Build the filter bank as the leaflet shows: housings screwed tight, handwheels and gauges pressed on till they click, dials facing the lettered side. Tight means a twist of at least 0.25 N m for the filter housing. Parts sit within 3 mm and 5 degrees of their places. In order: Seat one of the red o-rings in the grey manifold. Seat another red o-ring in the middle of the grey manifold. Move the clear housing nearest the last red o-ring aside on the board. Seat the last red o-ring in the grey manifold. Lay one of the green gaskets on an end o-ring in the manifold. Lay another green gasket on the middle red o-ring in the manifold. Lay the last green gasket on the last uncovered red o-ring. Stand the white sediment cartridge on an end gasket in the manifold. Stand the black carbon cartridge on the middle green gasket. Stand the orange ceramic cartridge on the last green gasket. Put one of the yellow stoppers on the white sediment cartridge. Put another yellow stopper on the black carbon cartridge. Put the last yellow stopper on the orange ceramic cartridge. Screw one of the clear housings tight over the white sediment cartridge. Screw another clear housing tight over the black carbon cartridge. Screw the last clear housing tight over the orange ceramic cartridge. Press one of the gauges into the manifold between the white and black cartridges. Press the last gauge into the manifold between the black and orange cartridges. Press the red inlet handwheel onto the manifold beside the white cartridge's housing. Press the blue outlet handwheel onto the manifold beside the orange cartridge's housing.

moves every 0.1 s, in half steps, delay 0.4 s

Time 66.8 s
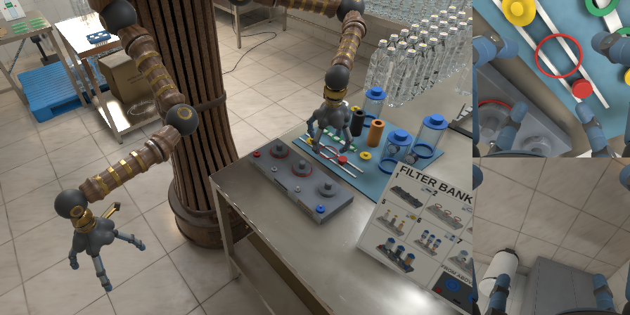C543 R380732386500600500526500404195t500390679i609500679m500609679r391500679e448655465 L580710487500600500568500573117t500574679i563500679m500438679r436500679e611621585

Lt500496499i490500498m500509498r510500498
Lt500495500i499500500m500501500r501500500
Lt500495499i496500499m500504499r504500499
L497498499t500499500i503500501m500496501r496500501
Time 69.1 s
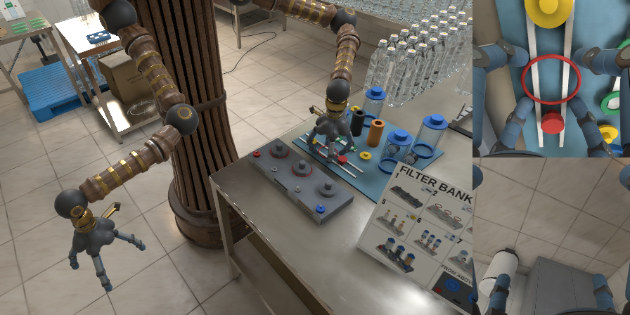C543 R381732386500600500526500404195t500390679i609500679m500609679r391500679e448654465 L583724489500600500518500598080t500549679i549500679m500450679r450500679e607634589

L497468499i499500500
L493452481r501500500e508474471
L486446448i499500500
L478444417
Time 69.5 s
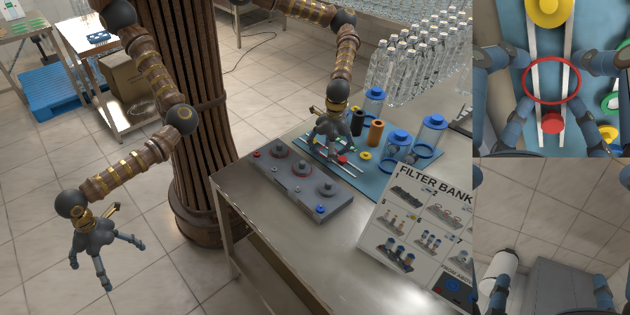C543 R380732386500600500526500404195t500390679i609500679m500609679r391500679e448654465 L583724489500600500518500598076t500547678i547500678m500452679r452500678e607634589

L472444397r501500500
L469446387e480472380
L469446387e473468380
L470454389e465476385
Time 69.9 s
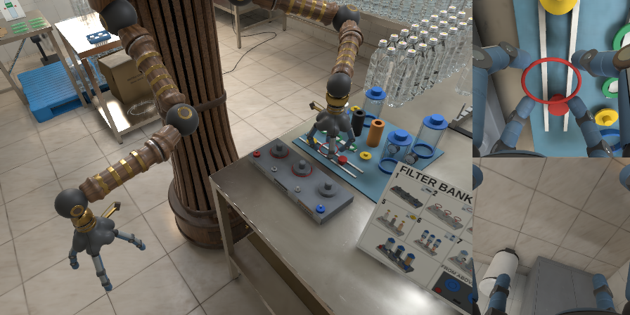C543 R381732386500600500526500404195t500390679i609500679m500609679r391500679e448655465 L581715483500600499518501598074t500547679i547500678m500453678r453500678e609629583

L470472389e456484386
L474504403
L481538425
L487558454
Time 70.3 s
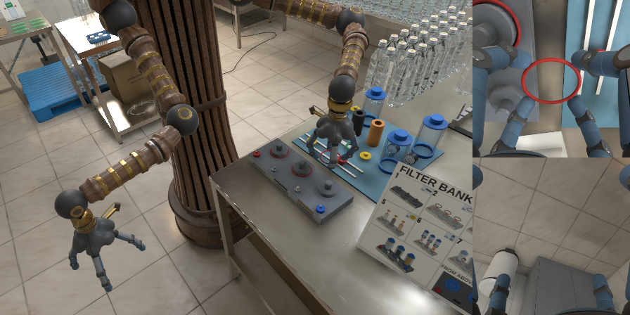C543 R381732386500600500526500404195t500390679i609500679m500609679r391500679e448654465 L575702455500600501518499598074t500547679i547500678m500453678r453500678e603622553

L495556482
L500540500
hold
L500504504
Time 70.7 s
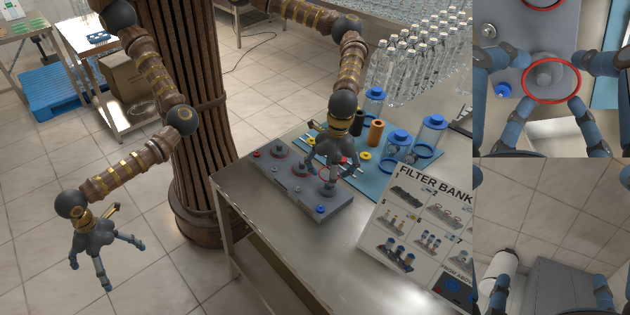C543 R380732386500600500526500404195t500390679i609500679m500609679r391500679e448655465 L570704437499600501518499598074t500547679i547500678m500453678r453500678e596623538

Le496494490
Lr502500500
hold
L499500503499500498500
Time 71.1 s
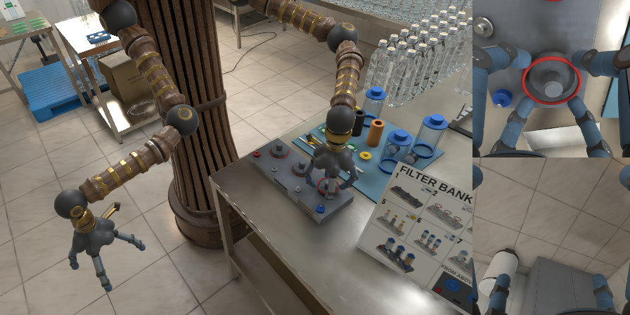C543 R380732386500600500526500404195t500390679i609500679m500609679r391500679e448655465 L570712434500600500518500598075t500547679i547500678m500453678r453500678e593627536

L500504504498500497500
L499510503498500497500
L499516503
L498514501
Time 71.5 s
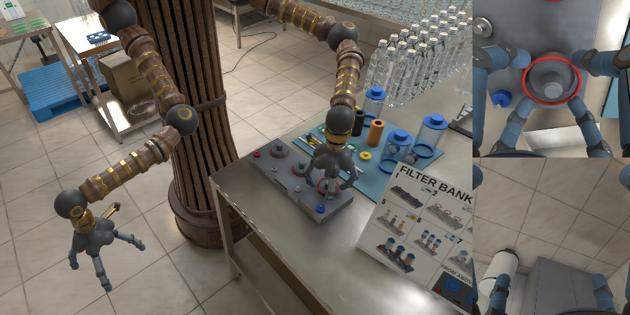C543 R380732386500600500526500404195t500390679i609500679m500609679r391500679e448655465 L570713434500600500518500598076t500547679i547500678m500452678r452500679e593626535

hold
hold
hold
hold
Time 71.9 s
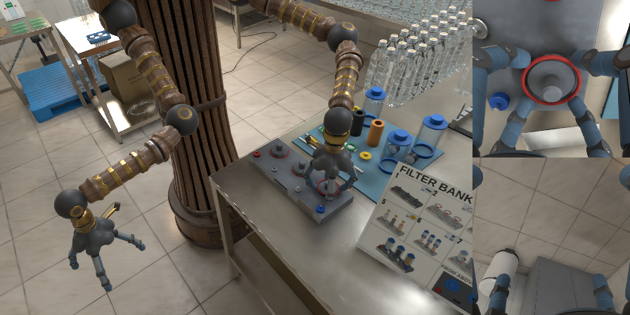C543 R380732386500600500526500404195t500390679i609500679m500609679r391500679e448655465 L570715434502600499518501598076t500547679i547500678m500452678r452500679e593627536

L499498503
L500498504
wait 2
Lm500502500
hold
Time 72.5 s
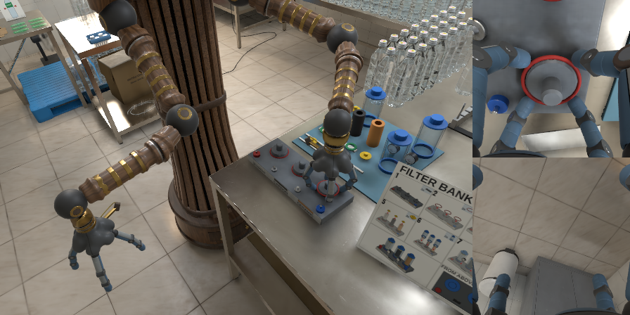C543 R380732386500600500526500404195t500390679i609500679m500609679r391500679e448655465 L570716434502600499518501598076t500547679i547500679m500452678r452500679e593628536

Lm500501500
Li499500500r501500500
L499498503500498500500t500501500i501500500m500499500r499500500
Lt500502500i502500500r498500500
L498494501t500503500i502500500m500498500r498500500
L498474501t500503500i503500500m500497500r497500500
L499450506500502500500t500504500i503500500m500496500r496500500
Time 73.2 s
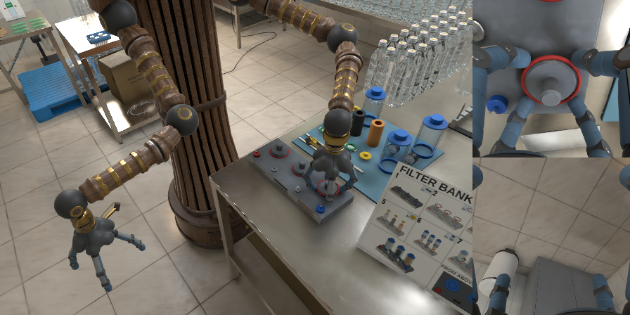C543 R380732386500600500526500404195t500390679i609500679m500609679r391500679e448655465 L570716435502600499517501598076t500547679i548500679m500452679r452500679e593628536

L503428524i503500500
L507420548e531462535
L515438580e541472561
L520466606e544490584
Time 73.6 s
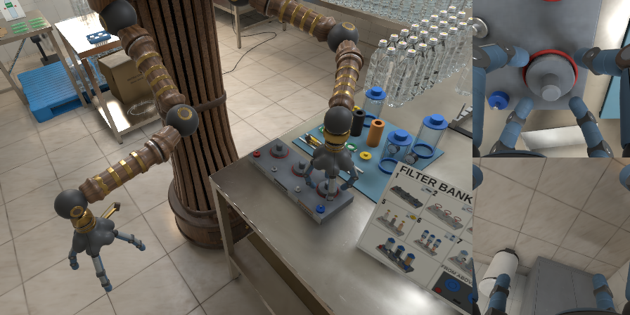C543 R380732386500600500526500404195t500390679i609500679m500609679r391500679e448655465 L570711435502600499517501598084t500552679i551500679m500449679r449500679e594626537

L523494623e541508602
L525514629e534512606
L523526630504500502500e527520613
L520530629e520518613
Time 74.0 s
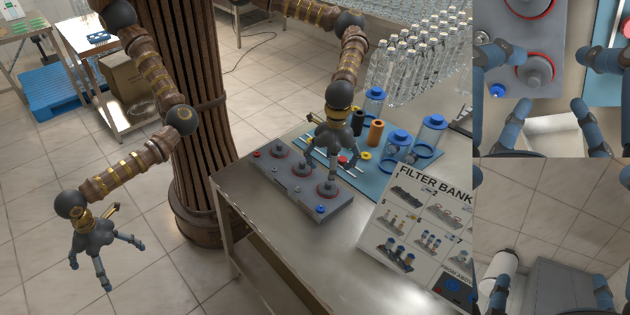C543 R380732386500600500526500404195t500390679i609500679m500609679r391500679e448654465 L573698448502600498518501598087t500553679i553500679m500447679r447500679e601620546

L522530628e512518616
L522530628504498502500e506514617
L520532629e499510617
L520530629e492506621
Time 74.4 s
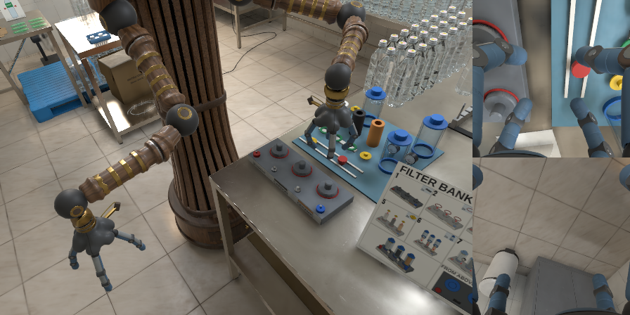C543 R380732386500600500526500404195t500390679i609500679m500609679r391500679e448655465 L578701475502600498518501598087t500553679i553500679m500447679r447500679e609622572

L521528622e486502616
L519530611e481500604
L512532578
L505530542
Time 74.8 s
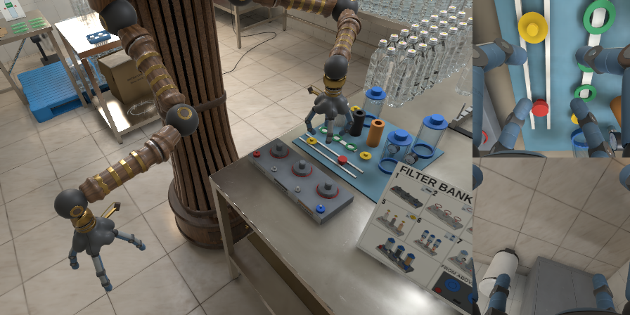C543 R381732386500600500526500404195t500390679i609500679m500609679r391500679e448655465 L583708503501600499517500599087t500553679i553500679m500447679r447500679e610625600

L501518516
L498506504
hold
hold
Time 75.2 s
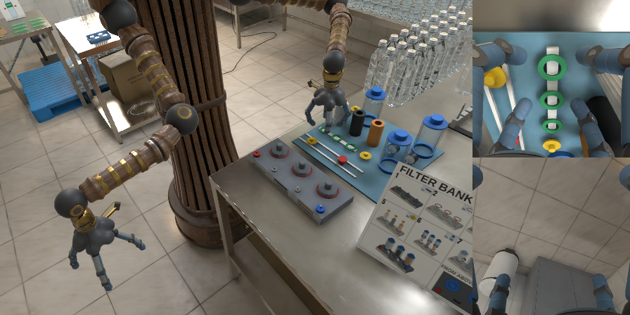C543 R380732386500600500526500403195t500390679i609500679m500609679r391500679e448655465 L587715524501600499517501599087t500553679i553500679m500447679r447500679e606626624

L498502497501500502500t500497500i497500500m500502500r503500500
L497508492t500492500i492500500m500508500r509500500
L496514493t500488500i488500500m500512500r513500500
L496518498500500500500t500488500i488500500m500512500r513500500
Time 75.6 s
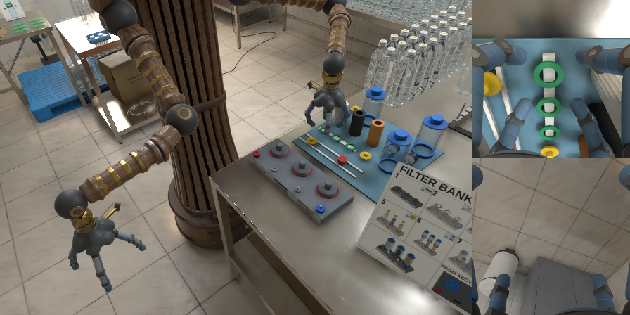C543 R381732386500600500526500404195t500390679i609500679m500609679r391500679e448655465 L587717525501600500517500599087t500553679i553500679m500447679r447500679e605627626

L498520501t500499499i498500499m500502499r503500499
L497518502t500498499i497500499m500502499r503500499
Lt500497500i497500500m500504500r503500500
L498500501t500498500i498500500m500502500r503500500
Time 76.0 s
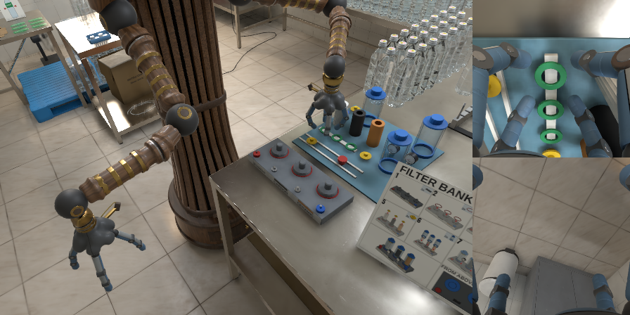C543 R381732386500600500526500404195t500390679i609500679m500609679r391500679e448655465 L587720524500600501517499599069t500544679i544500679m500455679r456500679e605628624

hold
Lt500499500i499500500m500501500
Lt500499500r502500499
hold
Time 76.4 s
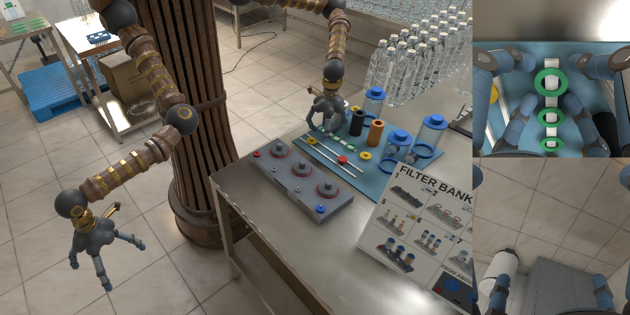C543 R381732386500600500526500404195t500390679i609500679m500609679r391500679e448655465 L586723524500600501517499599060t500539678i540500678m500460678r461500679e605630624

Li499500500
L496498500r501500500
hold
L497498499
Lm500501500
Lt500499501r499500501
Lt500493501i496500501m500506501r503500501
Lm500509501
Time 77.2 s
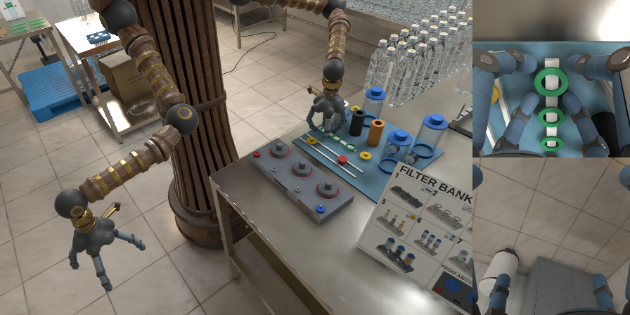C543 R381732386500600500526500404195t500390679i609500679m500609679r391500679e448655465 L586723524500600501517499599058t500539678i538500678m500461678r464500678e605630624

Lt500494500i496500500m500505500r505500500
Lt500496500i494500500m500505500r505500500
Lt500497499i496500499m500504499r503500499
Lt500497498i496500498m500506498r504500498
